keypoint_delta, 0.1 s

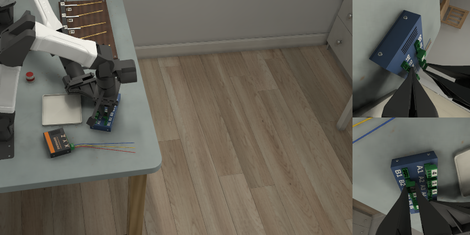R -121 1198 1060, 2 96 27, -99 -2 13, 14. L -146 1212 1140, 47 47 -75, 31 -88 -35, 0. Camera 1248, 7 75 66, 100 -9 0

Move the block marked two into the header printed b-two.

R500502500490499501510499499 L500500500500500500500500500
